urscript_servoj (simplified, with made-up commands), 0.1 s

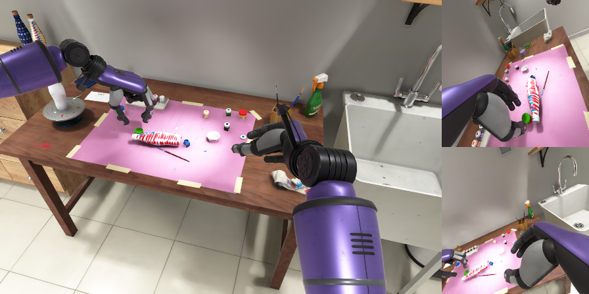R joints 68 -3 -53 69 61 -57 61, 830 326 1011, -32 75 -57, 95 27 -17, 55, tips 27 41 218, 37 122 219, 7 122 219, -22 123 213, -48 127 191. L joints -4 73 14 90 84 -60 -19, 667 845 831, 0 0 -100, -98 21 0, 51, tips 27 -44 218, 41 -120 220, 11 -121 219, -17 -70 116, -37 -69 105. Torso joints 410. Camera 378 -158 1614, 43 58 -69, 82 -57 3
right: servoj([1.1912, -0.0508, -0.9282, 1.2070, 1.0704, -0.9865, 1.0701])
right: rq_move(172)
right: set_thumb([0.027, 0.041, 0.218])
right: set_index([0.037, 0.122, 0.219])
right: set_middle([0.007, 0.122, 0.219])
right: set_ring([-0.022, 0.123, 0.213])
right: set_little([-0.048, 0.127, 0.191])
left: servoj([-0.0686, 1.2677, 0.2466, 1.5712, 1.4673, -1.0401, -0.3315])
left: rq_move(178)
left: set_thumb([0.027, -0.044, 0.218])
left: set_index([0.041, -0.120, 0.220])
left: set_middle([0.011, -0.121, 0.219])
left: set_ring([-0.017, -0.070, 0.116])
left: set_little([-0.037, -0.069, 0.105])
set_torso([0.410])

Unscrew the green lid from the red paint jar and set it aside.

right: servoj([1.1910, -0.0510, -0.9277, 1.2056, 1.0721, -0.9862, 1.0680])
right: set_little([-0.048, 0.126, 0.191])
left: servoj([-0.0663, 1.2642, 0.2413, 1.5674, 1.4646, -1.0376, -0.3342])
left: set_little([-0.037, -0.068, 0.104])
